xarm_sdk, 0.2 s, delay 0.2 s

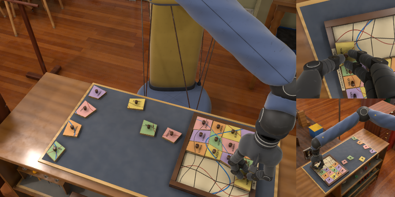R 924 111 863, 0 0 -100, -58 -82 0, 0, tips 0 -13 177, 15 14 178, -15 6 177. Base. Camera 1330 -194 1646, -68 1 -74, 1 100 0
arm.set_servo_cartesian([923.7, 111.3, 863.3, 179.8, 0.0, -35.1])
arm.set_gripper_position(2)
arm.move_thumb(0.0, -12.7, 176.8)
arm.move_index(15.2, 13.9, 178.0)
arm.move_middle(-15.2, 6.3, 176.5)
base.move(0.0, 0.0, 0.0)

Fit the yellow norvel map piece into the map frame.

arm.set_servo_cartesian([921.0, 111.6, 862.7, 179.8, 0.1, -33.6])
arm.set_gripper_position(0)
arm.move_thumb(0.0, -10.2, 175.8)
arm.move_index(15.2, 7.4, 175.2)
arm.move_middle(-15.2, 7.3, 176.6)
